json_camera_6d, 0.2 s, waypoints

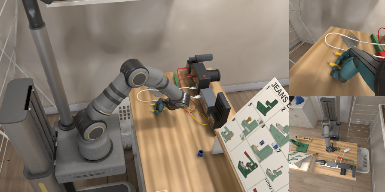R 51 80 1383, -57 68 46, -3 -57 82, 0, tips 15 29 91, 15 47 92, 5 37 56. Base. Camera 1030, 0 -71 -70
{"arm": {"position": [0.051, 0.080, 1.383], "rotation": [-0.822, -0.454, -0.344, -0.027, -0.573, 0.819], "gripper": 0.000, "thumb": [0.015, 0.029, 0.091], "index": [0.015, 0.047, 0.092], "middle": [0.005, 0.037, 0.056]}, "base": [0.000, 0.000, 0.000]}

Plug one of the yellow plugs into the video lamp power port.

{"arm": {"position": [0.058, 0.068, 1.368], "rotation": [-0.814, -0.497, -0.300, 0.047, -0.571, 0.820], "gripper": 0.000, "thumb": [0.018, 0.052, 0.075], "index": [0.021, 0.026, 0.075], "middle": [0.005, 0.037, 0.055]}, "base": [0.000, 0.000, 0.000]}
